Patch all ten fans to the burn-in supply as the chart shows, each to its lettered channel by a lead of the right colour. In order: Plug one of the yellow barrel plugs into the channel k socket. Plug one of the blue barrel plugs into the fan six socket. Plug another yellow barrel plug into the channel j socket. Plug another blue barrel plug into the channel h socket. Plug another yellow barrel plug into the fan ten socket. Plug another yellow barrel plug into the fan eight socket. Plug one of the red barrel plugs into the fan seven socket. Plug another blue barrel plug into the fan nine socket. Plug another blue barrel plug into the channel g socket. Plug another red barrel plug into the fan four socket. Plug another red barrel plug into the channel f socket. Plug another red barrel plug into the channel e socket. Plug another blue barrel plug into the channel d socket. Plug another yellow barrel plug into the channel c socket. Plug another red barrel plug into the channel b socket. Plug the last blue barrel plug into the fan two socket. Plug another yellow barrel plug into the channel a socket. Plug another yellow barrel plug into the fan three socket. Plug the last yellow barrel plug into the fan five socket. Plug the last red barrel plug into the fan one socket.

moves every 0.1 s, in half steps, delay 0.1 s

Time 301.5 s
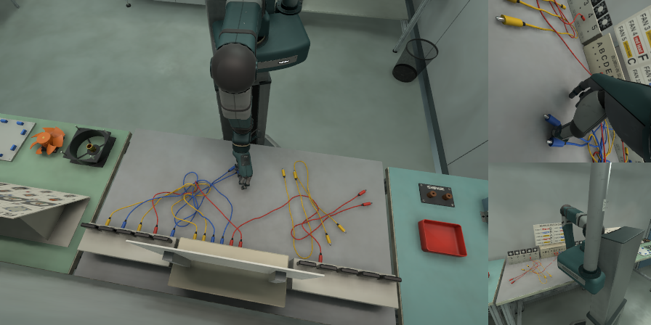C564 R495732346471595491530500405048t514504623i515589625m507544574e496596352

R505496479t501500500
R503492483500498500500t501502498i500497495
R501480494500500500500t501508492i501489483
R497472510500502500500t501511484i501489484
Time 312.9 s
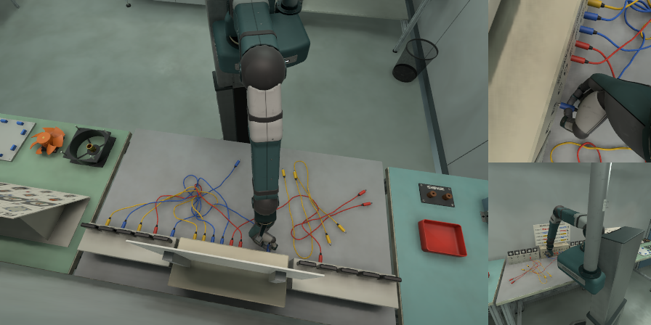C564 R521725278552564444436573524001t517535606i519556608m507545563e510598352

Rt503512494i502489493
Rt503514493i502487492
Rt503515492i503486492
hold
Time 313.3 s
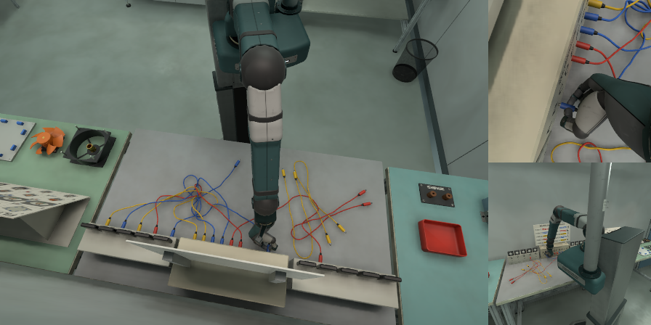C564 R521725278552564444436573524001t516535606i519556608m507545563e510598352

R500500493i502486491
Rt504515492
R500500493
R501500494
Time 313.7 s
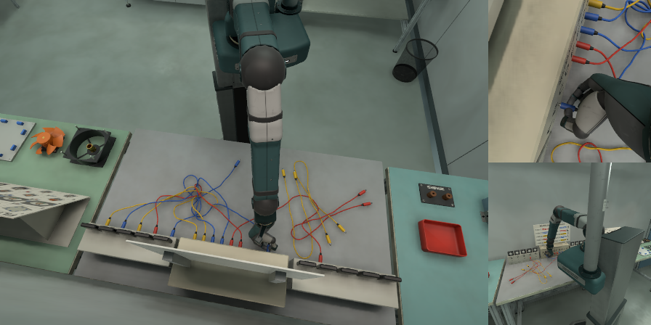C564 R521725278552564444436573524000t516535606i519556608m507545563e510598352

R500500497
hold
Rt503512494i502489494
Rt501504498i500496498
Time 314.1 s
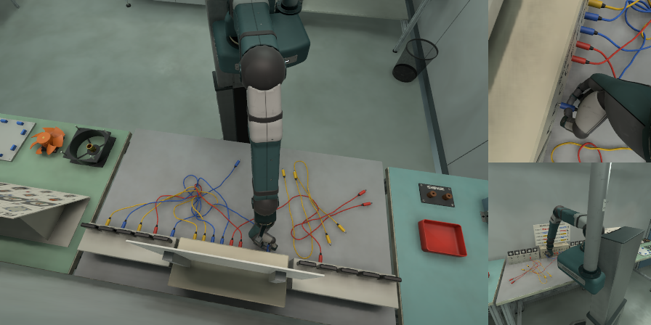C564 R521725278552564444436573524001t516535606i519556608m507545563e510598352

Rt500499500i500501500
R500500497t500496501i500503500
Rt500495502i500505500
R502500499t501494500i500507500m500499505
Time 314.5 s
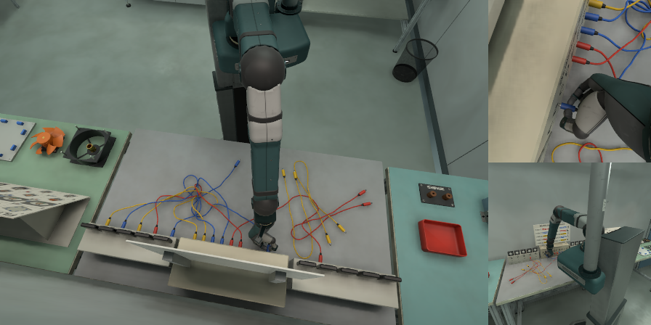C564 R521725278552564444436573524006t516531607i519559608m507545563e510598351

Rt501499499i499506500m500498507
R501500502i499503500m500498507
Ri499500500m499500506
Ri500499500m499500504
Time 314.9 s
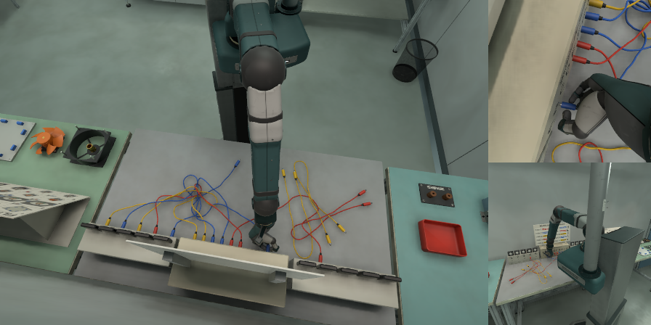C564 R521725278552564444436573524009t517530606i518564608m507543570e510598352

Rm500500503
Rm500500502
Rm500501502
R498498501m500501502
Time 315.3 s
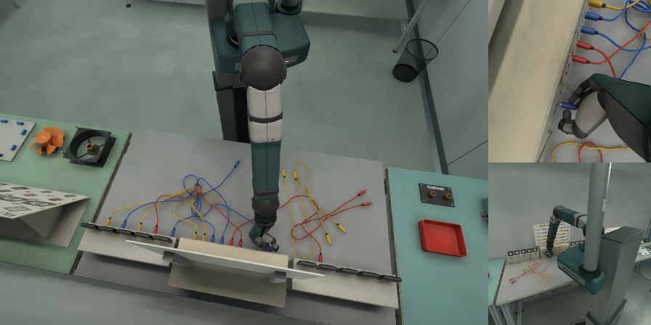C564 R521725278552564444436573524008t517530606i518564608m506543574e510598352

R495492511
R489484522500502500500t500498500i499502500
R485474535m500500499
R489464540501498502500i500502500m500500499
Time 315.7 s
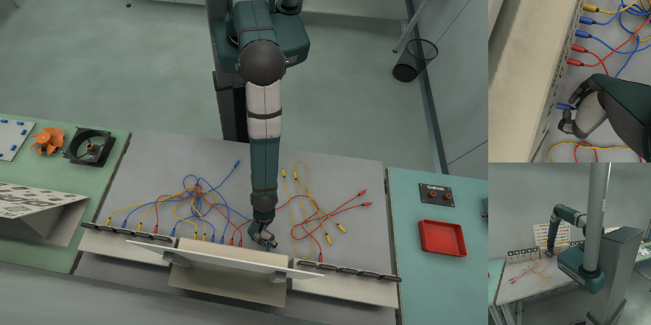C564 R519722282552564443436573524010t517529606i517565608m506544575e509592353

R499456540499484506500
R508452536498466511500
R512452528498444518500
R515456521497430524500
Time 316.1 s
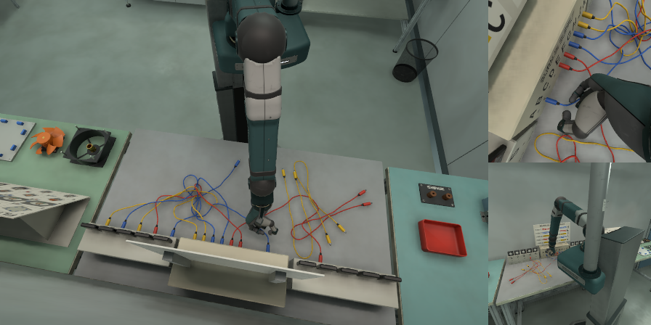C564 R520712291559568456426567506011t517529606i518566608m506544574e508580357

R516460516496422525500
R516466513495418528500
R512478506494416529500
R508488497494416529500
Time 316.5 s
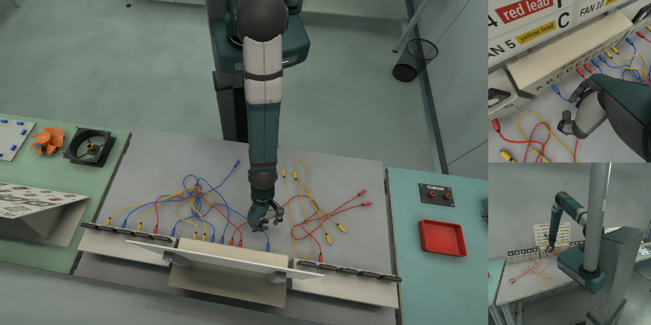C564 R522706294561578486424553464011t517529606i518566608m506544574e508575359

R504494492495418531500
R504498495495418531500
R507498495495418531500
R508498497495418531500
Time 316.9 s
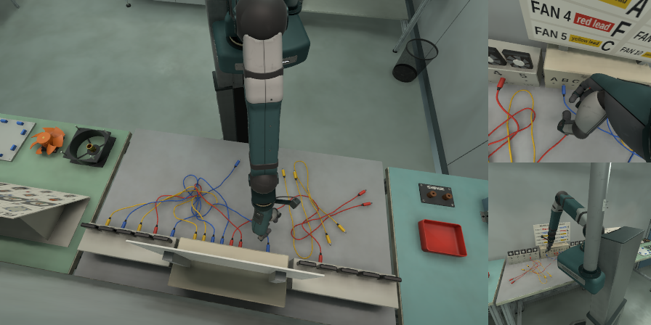C564 R522705294541590515451536421011t517529606i518566608m506544574e508574359

R508498497495418531500
R506500498495418531500
R504500499493418532500
R507500503493418532500
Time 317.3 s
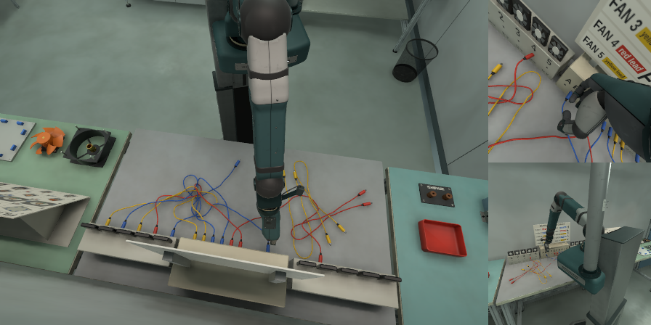C564 R522705294505596526500526403011t517529606i518566608m506544574e510575359

R507498503493418532500
R507500503493420532500
R505502504493420532500
R504506502491418533500
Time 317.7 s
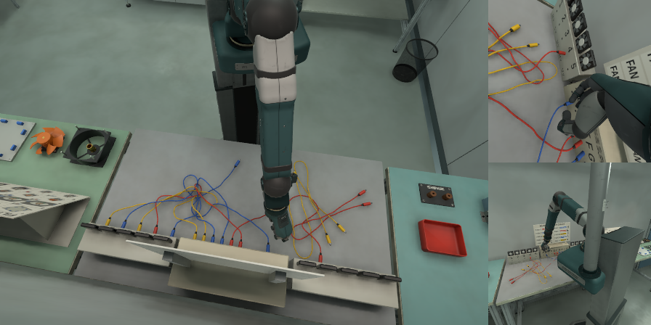C564 R522705294466593509556528422011t517529606i518566608m506544574e513575360

R500516493491418533500
R496526483493420535500
R494530477491426533500
R493532476492434530500
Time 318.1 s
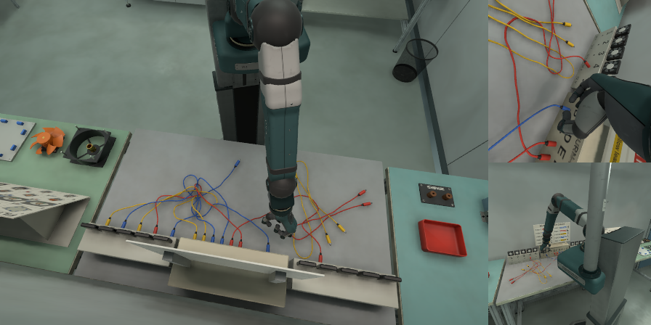C564 R521709291448583481581541457011t517529606i518566608m506544574e515578359

R493530476493446525500
R493530476494458519500
R493532476496476512500
R495532476i500499499
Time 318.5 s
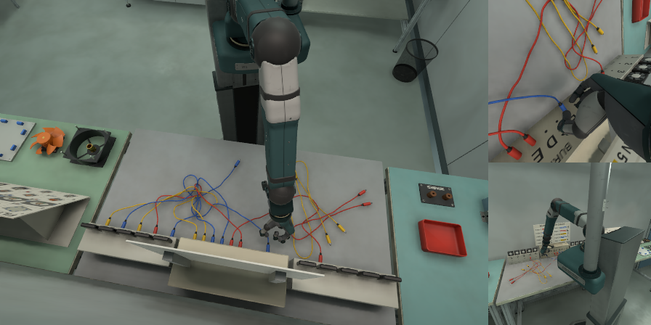C564 R519716284446572457583554487011t517529606i518566608m506544574e515587355

R496524481t500503499i500496498m500500499
R497516490500500500500t501505498i501495498m500500498
R499506496t500503499i500497499m500500499
Rt500499501i500501501m500500501
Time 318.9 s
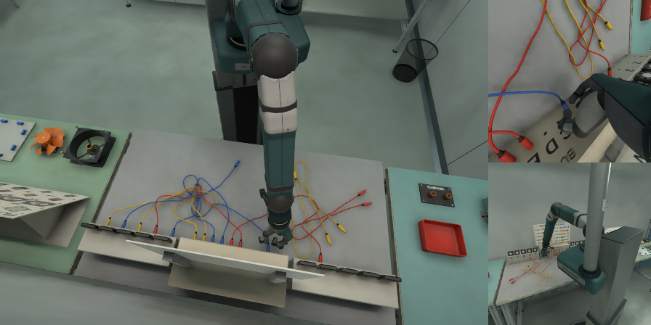C564 R519720281446572457583554487006t518532605i518562606m506544573e515592354

Rt500496501i499504501
Rt500496501
R500500500
hold
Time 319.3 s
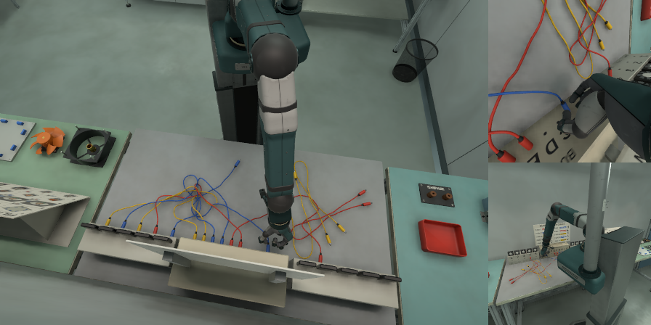C564 R519720281446572457583554487012t517528606i517566607m506544574e515592353

hold
R502508496494494502500
R506518491491488504500
R505522489491488504500
R499520488492492503500
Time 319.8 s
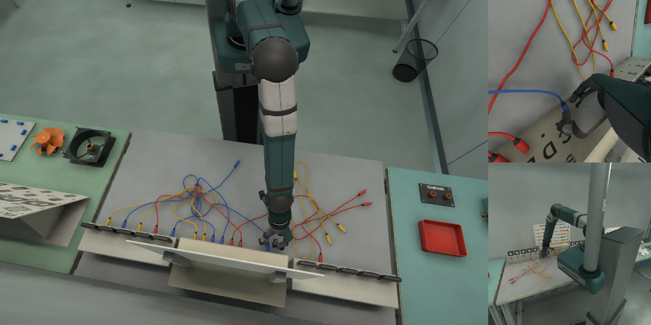C564 R519723279448569450583555490012t518528606i517566607m506544574e516595353

R494516492
R494510492
R497506495500502500500
hold
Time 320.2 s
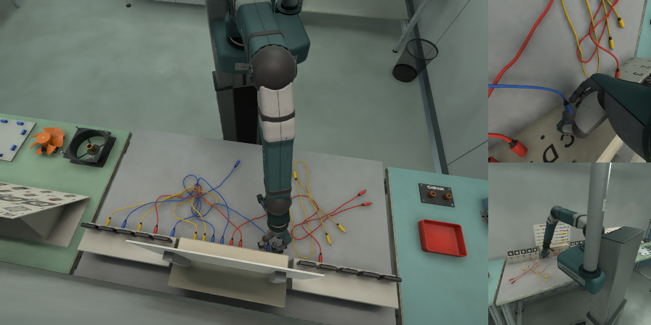C564 R518725277448567448582556490012t518528606i517566607m506544574e515598352

hold
Rt500505500i500496500
hold
Ri500496500
Ri500495500
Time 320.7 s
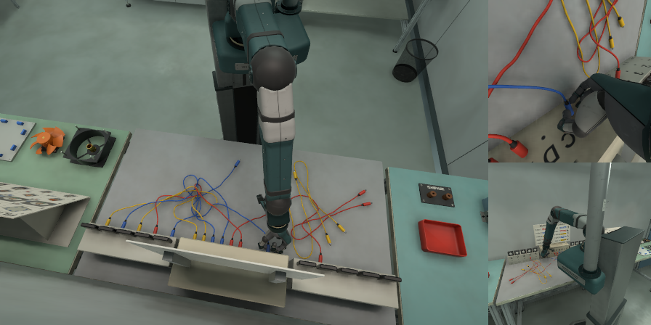C564 R518725277448568448582556489006t518532606i518563607m506544574e515598352

Rt500497500i501495500
Ri501495500
Ri501495500
Ri500495500
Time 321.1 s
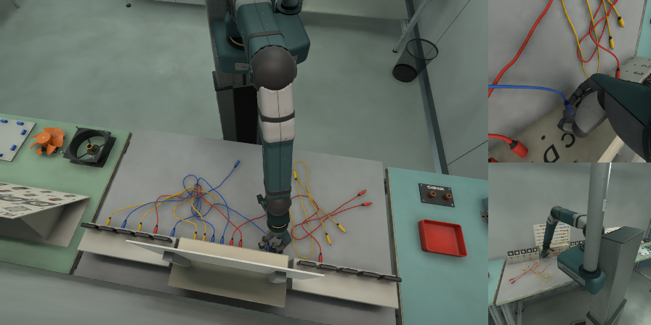C564 R518725277448568448582556489005t517530606i519558608m506544574e515598352

Rt500501500i499500500
Rt500504498i500498498m500500499
Rt501509496i502493495m500500497
Rt502514494i503488493
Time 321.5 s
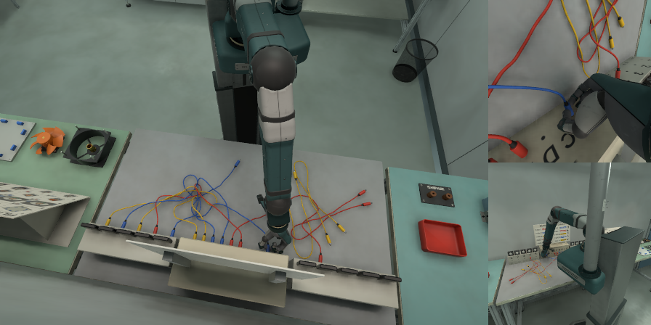C564 R518725277448568448582556489003t517532606i519555607m506544573e515598352

Ri502488492m500500497
Rt501514493i503485491m500500497
Rm500500497
Rm500500497
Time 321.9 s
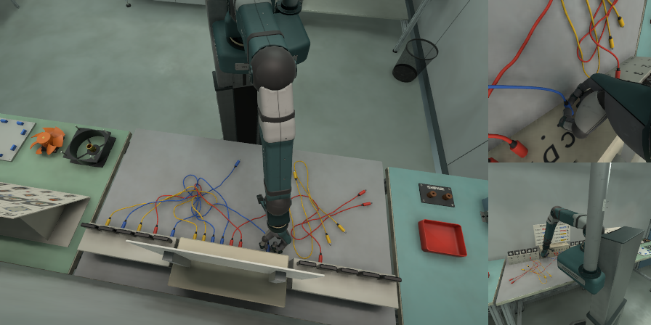C564 R518725277448568448582556489001t518534606i520556608m506544570e515598352

Rm500500497
R500500500
R500500507m500500497
R502500516500498500500
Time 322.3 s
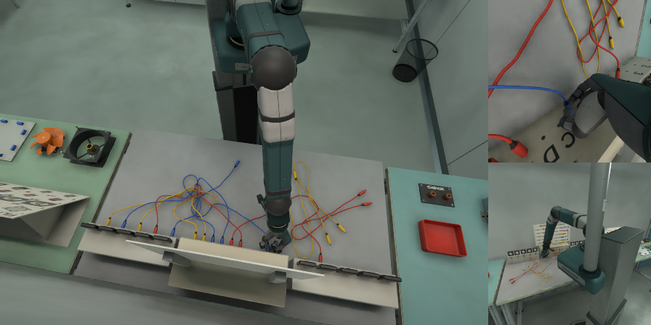C564 R518725277448568448582556489001t518534606i519556608m506544566e515598352

R502502523
R505498524m500501498
R504500519
R503500515500498500500
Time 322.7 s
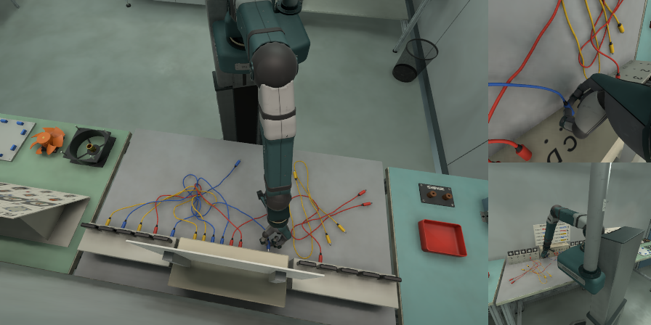C564 R519725282448568448582556490001t517534606i519555609m507545563e516596353

hold
R500500503500500500500
hold
hold
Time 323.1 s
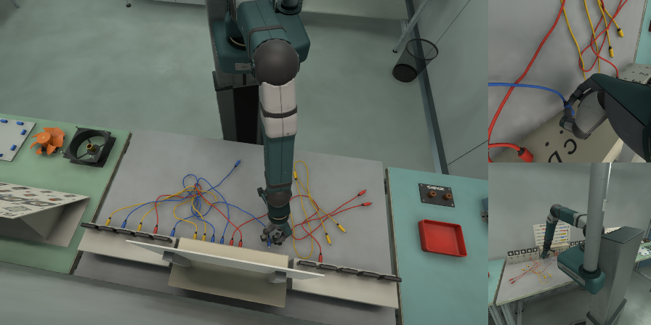C564 R519725283448567447582556490001t518534606i519555609m507545563e516595353

hold
R501488509
R501474519
R495460531503500500500
R482454537507504500500
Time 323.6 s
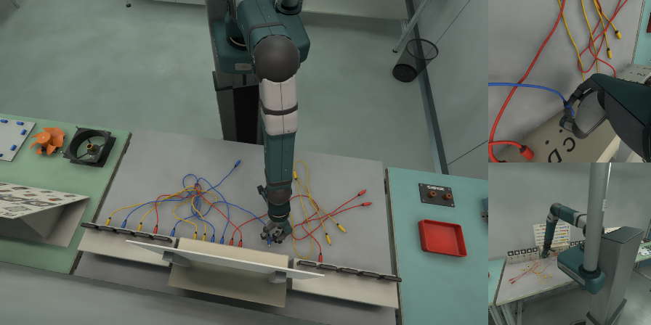C564 R519722286448568447583556491001t518534606i519555609m507545563e516589355

R450468533513514498500
R426492523519522499500
R433516498516520498500
R457532474509514499500
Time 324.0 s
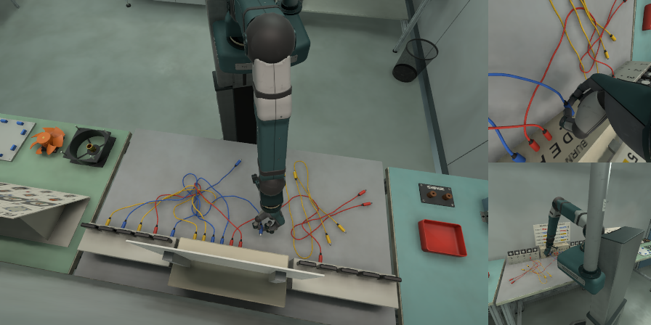C564 R510717292444572458582556488001t518534606i519555609m507545563e511583356

R477534467
R488526472503502500500
R495518482
R498510487
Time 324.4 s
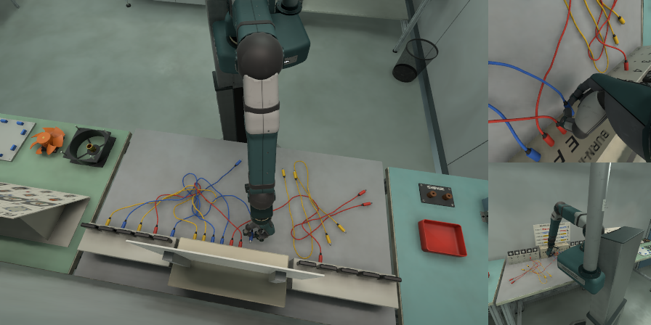C564 R504723287442574466581557486001t518534606i519555609m507545563e508592353

R500504493
hold
hold
Rt502513493i503484489
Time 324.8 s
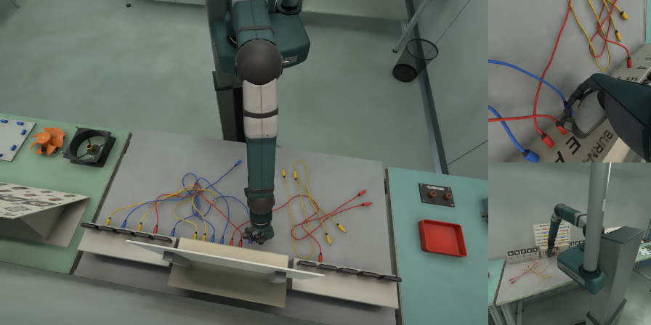C564 R504725285442574466581557486001t518534606i519555609m507545563e508594352

R500500500
hold
hold
hold
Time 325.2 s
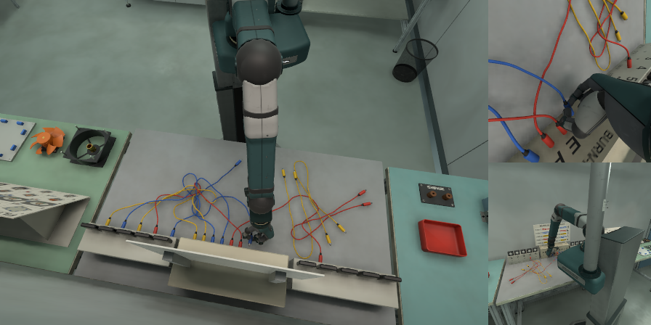C564 R504725285442574466581557485001t518534607i519555608m507545563e508594352

hold
R500502493498498501500
R497502485497496502500
R496502483
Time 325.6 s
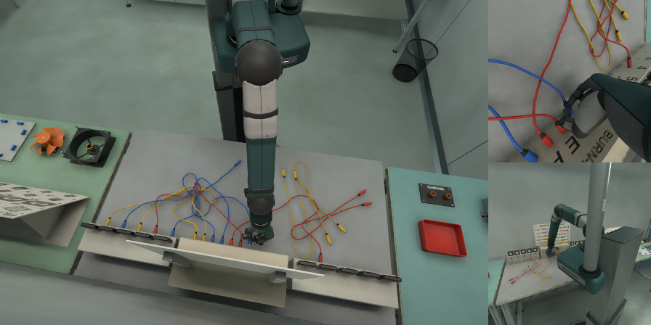C564 R504725284442573464581557486001t518534607i519555608m507545563e508595352

R497500485
R498498484
R498500487
R497500490
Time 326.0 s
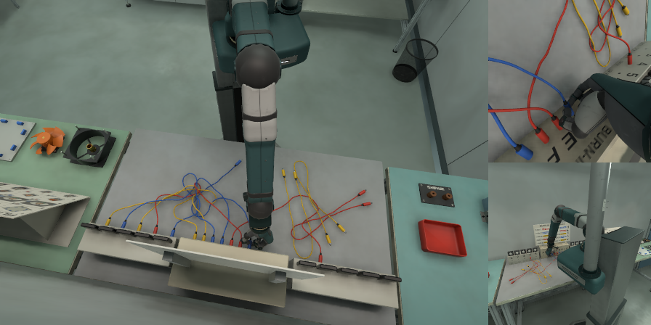C564 R503725281442573464581557486001t518534607i519555609m507545563e507597351

R496498488
hold
hold
hold
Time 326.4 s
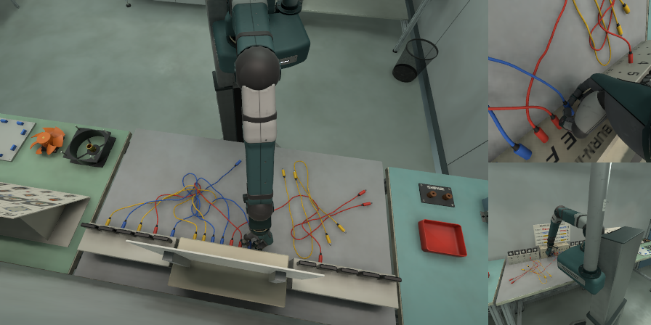C564 R503725280442573464581557487001t518534607i519555609m507545563e507598351

R497496490
R497494485500500500500
R497494482
R496494481500502500500
